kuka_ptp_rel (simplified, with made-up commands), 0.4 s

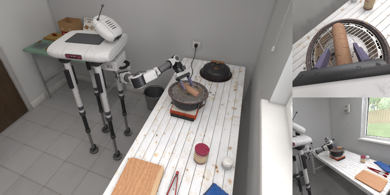R joints 54 112 -79 116 -113 99 98, 779 -46 217, 57 -47 -68, -63 -78 1, 70. Torso joints 455. Base. Camera 847 -1322 1118, -23 75 -62, 96 27 -4

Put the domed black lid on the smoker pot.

PTP_REL {A1 -6.63, A2 3.55, A3 2.55, A4 -5.15, A5 4.28, A6 3.02, A7 -0.87}
GRIP(46.2)
